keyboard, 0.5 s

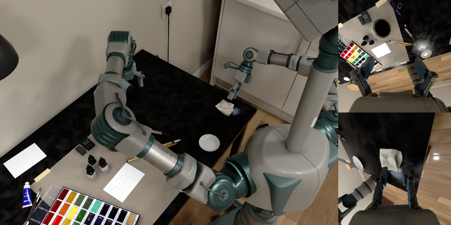R 315 1140 1053, -34 84 -42, 53 54 66, 34. L -151 842 807, 0 100 0, 88 0 47, 96. Camera 1197, 0 77 64, 100 0 0

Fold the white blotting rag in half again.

R> d4 f12 s4 k6 j4 x4
